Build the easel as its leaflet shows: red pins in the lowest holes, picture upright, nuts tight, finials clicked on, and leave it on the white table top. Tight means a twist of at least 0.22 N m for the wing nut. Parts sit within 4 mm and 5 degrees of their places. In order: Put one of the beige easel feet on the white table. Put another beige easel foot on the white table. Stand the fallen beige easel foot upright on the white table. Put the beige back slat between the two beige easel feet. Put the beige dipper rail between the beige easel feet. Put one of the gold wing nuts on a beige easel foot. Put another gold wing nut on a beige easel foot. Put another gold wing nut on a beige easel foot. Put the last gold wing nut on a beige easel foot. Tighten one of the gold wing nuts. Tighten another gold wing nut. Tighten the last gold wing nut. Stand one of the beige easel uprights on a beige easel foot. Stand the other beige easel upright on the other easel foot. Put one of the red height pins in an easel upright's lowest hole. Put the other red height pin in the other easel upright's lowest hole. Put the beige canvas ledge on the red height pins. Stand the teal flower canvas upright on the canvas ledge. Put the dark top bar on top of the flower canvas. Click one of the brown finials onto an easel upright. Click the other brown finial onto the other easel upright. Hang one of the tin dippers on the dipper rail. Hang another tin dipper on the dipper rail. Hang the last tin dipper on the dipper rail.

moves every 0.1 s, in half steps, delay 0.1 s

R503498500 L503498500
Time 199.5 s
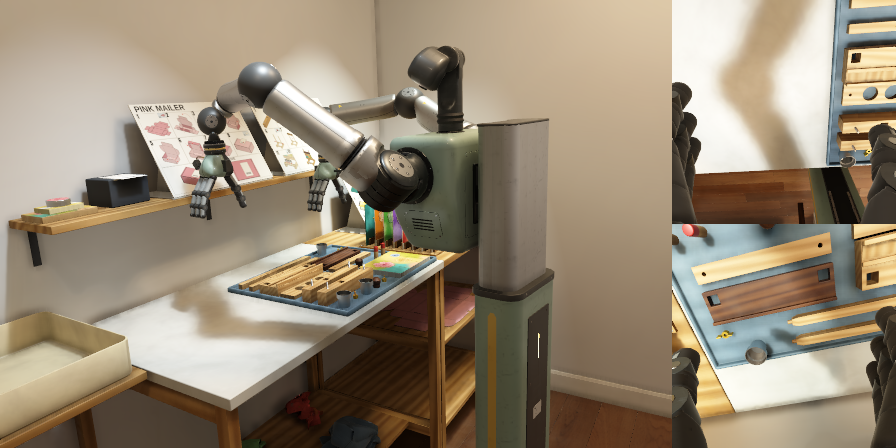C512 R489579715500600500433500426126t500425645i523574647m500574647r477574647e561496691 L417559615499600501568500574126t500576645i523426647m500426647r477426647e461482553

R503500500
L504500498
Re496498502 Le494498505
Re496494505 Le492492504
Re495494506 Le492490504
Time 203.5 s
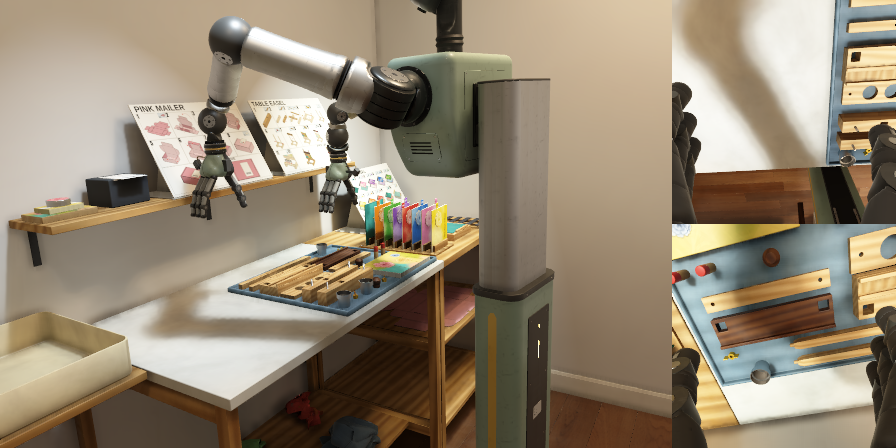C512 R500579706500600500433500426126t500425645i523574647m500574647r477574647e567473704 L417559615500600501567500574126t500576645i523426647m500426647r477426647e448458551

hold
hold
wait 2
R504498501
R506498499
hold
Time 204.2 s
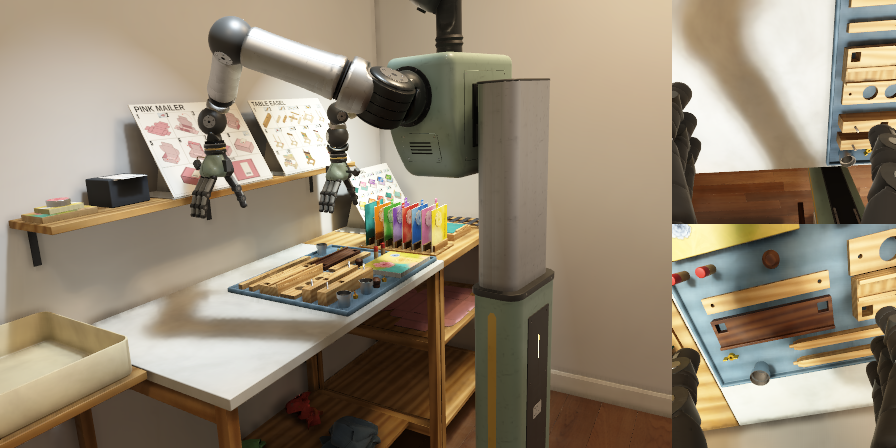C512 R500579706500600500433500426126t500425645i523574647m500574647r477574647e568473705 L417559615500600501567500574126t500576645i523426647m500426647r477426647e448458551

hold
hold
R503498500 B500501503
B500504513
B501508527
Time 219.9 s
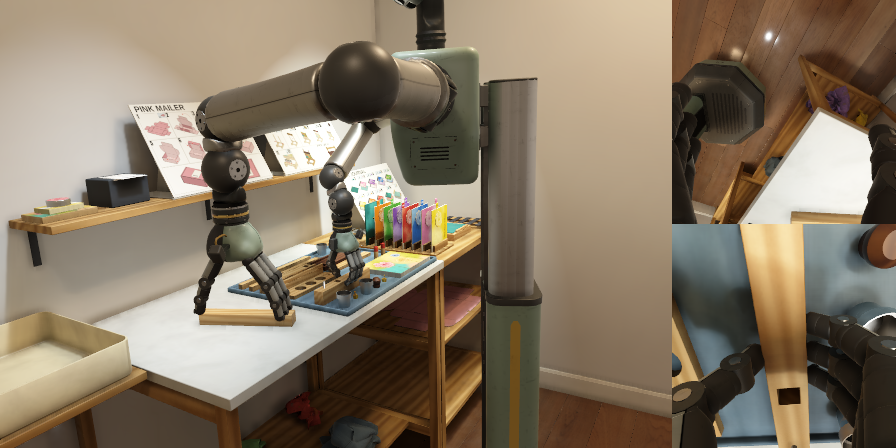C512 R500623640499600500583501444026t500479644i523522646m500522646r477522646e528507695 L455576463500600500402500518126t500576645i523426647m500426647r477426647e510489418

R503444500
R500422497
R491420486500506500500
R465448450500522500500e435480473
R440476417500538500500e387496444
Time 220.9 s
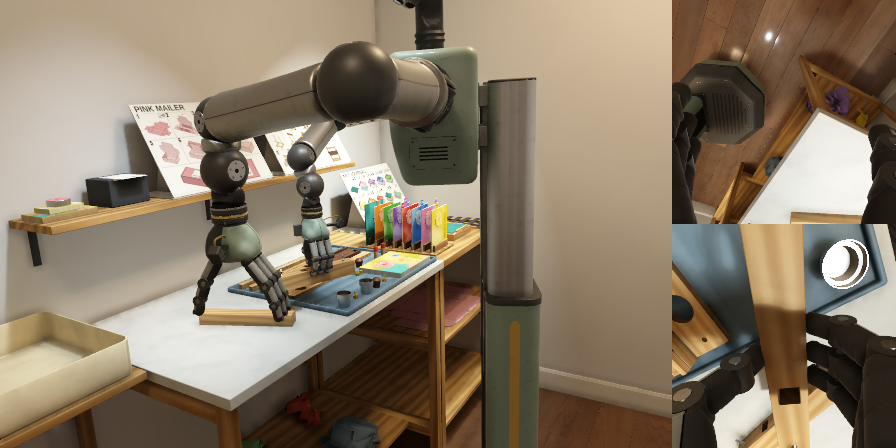C512 R476606607499600500545500411026t500479644i523522646m500522646r477522646e495504671 L455576463500600500402500518126t500576645i523426647m500426647r477426647e510489418

R430496401499546502500e429500398
R426496399499546502500e432486388
R424498399499546502500e445494390
R425498400499546502500
R428498400499548502500
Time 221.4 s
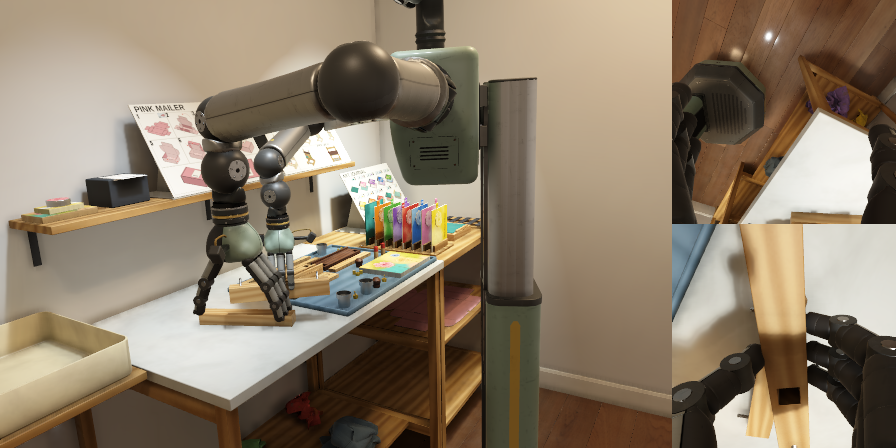C512 R455606579500600500502500400026t500479644i523522646m500522646r477522646e479505642 L455576463500600500402500518126t500576645i523426647m500426647r477426647e510489418

R428496403499546502500
R428502403499546502500
R435516410499542502500
R447534427499534502500
R467552457499520502500
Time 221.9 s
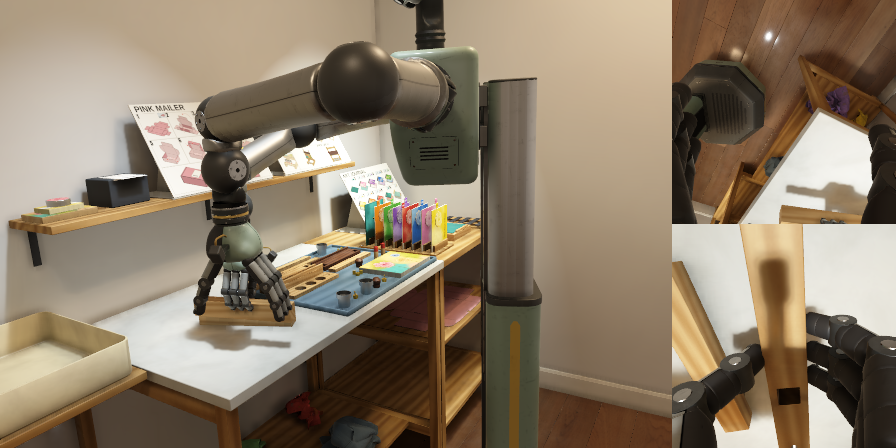C512 R437610553500600500463500407026t500479644i523522646m500522646r477522646e476511609 L455576463500600500402500518126t500576645i523426647m500426647r477426647e510489418

R488558489500508503500
R498548503
R502530507
R502512504
hold
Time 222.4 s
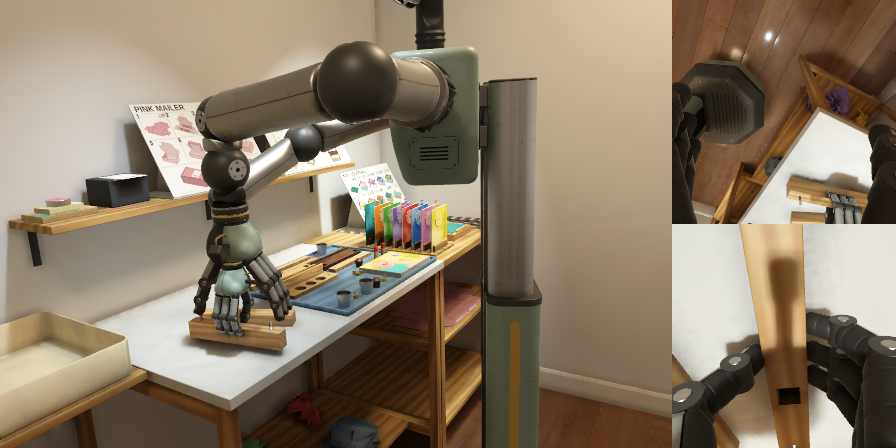C512 R435621551499600500459500409026t500479644i523522646m500522646r477522646e479518602 L455575463500600500402500519126t500576645i523426647m500426647r477426647e510489418

hold
hold
hold
hold
R504496505
R505496506
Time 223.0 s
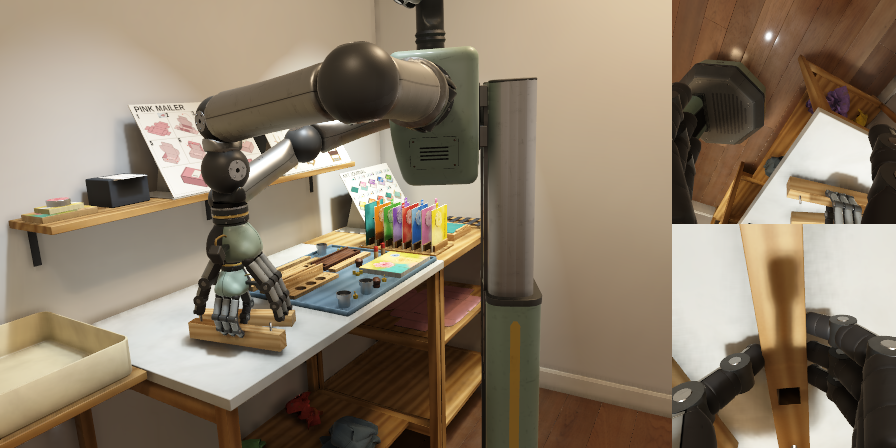C512 R435621551499600500459500409026t500479644i523522646m500522646r477522646e479518602 L455576463500600500402500518126t500576645i523426647m500426647r477426647e510489418

hold
hold
hold
R506504499
R507512498497502500500
R507514498
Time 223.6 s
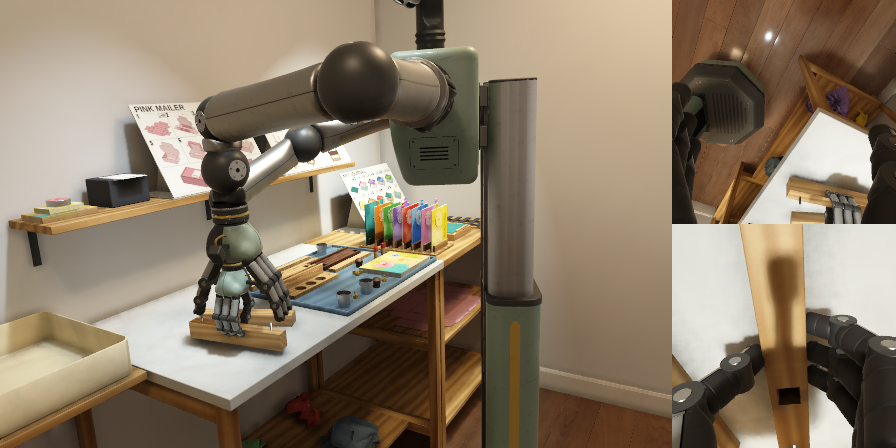C512 R435622552499600500459500409026t500479644i523522646m500522646r477522646e479518603 L455576463500600500402500518126t500576645i523426647m500426647r477426647e510489418

R502510501
hold
R504498501
hold
hold
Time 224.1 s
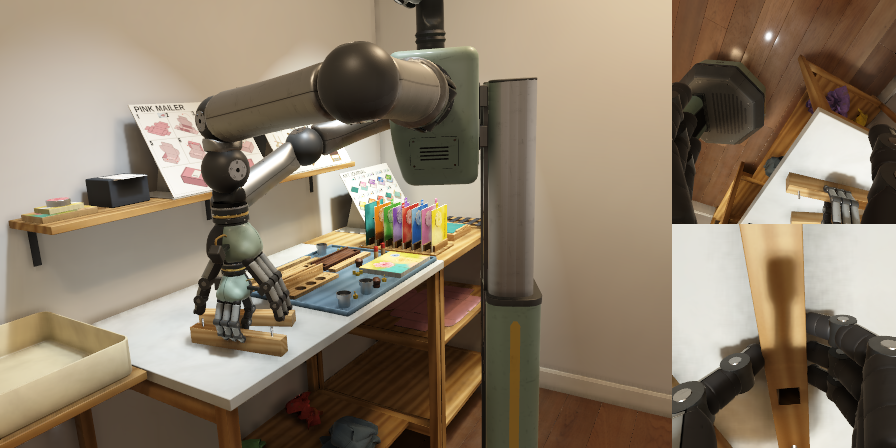C512 R435625551499600499458498409026t500478644i523522646m500522646r477522646e480520602 L455576463500600500402500518126t500576645i523426647m500426647r477426647e510489418

R503498502
R501498506 L498498503 B499499502
R497498508500502500500 L488498506500502500500 B498497505
R494498511500504500500 L481496508500504500500 B497495509
R492498514500506500500 L476496512500506500500 B496493513
R488498516500506500500 L470498513499506502500 B494491516
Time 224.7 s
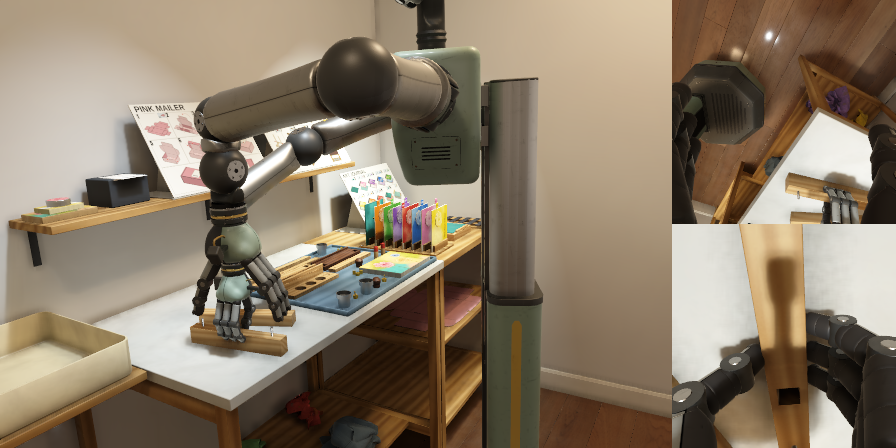C512 R435625551499600499458499409026t500478644i523522646m500522646r477522646e480520602 L455576463500600500402500519126t500576645i523426647m500426647r477426647e510487419

R487498517500508500500 L465498513499508502500 B493489518
R485498519500508500500 L460496512500508500500 B493488520
R485498519500508500500t500528487m500484494 L459498514500508500500 B493488521
R484498521500508500500 L456498514500508500500 B493488522
R484498521500508500500 L456498514502508501500 B493488521
